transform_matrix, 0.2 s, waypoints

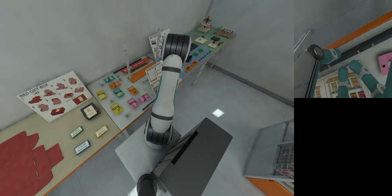R 336 -366 58, 12 2 -99, 99 11 12, 22, tips 0 -19 147, 112 -37 129, 11 15 146, -11 15 146, -112 -36 130. Base. Camera -5 135 864, 42 -39 -82, -68 -73 0
matrix: -0.110 0.987 0.119 0.336 0.994 0.109 0.017 -0.366 0.004 0.120 -0.993 0.058; gripper: 0.022; thumb: 0.000 -0.019 0.147; index: 0.112 -0.037 0.129; middle: 0.011 0.015 0.146; ring: -0.011 0.015 0.146; little: -0.112 -0.036 0.130
base: 0.000 0.000 0.000

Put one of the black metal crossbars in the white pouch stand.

matrix: -0.023 0.990 0.138 0.351 1.000 0.023 0.001 -0.370 -0.002 0.138 -0.990 0.054; index: 0.113 -0.037 0.129; middle: 0.011 0.015 0.147; ring: -0.011 0.015 0.147; little: -0.114 -0.037 0.128
